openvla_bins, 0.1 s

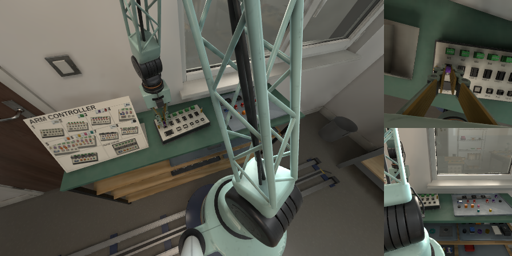R -167 -40 752, 0 58 81, 89 -36 26, 13. Base. Camera 1495, 0 -58 -82

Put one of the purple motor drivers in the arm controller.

128 129 130 127 127 129 10 128 128 128
